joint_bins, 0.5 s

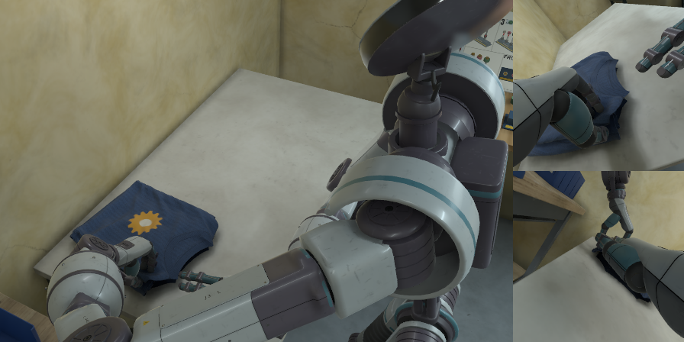R joints 35 20 -90 119 -37 -94 78, 401 126 827, 43 -4 -90, 90 11 43, 35, tips 72 128 92, 37 177 120, 6 189 126. L joints 84 48 -104 91 122 -39 -70, 630 145 863, 2 -9 -100, -3 100 -9, 29, tips 21 -33 153, 30 -83 154, 6 -83 154. Torso joints 556. Base. Camera -29 789 1989, 33 -68 -66, -90 -43 -1

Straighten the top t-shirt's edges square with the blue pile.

128 128 128 128 128 128 128 75 128 128 128 128 128 128 128 128 128 125 128 131 127 131 128 125 36 128 124 128 128 132 128 128 133 128 128 128 128 128
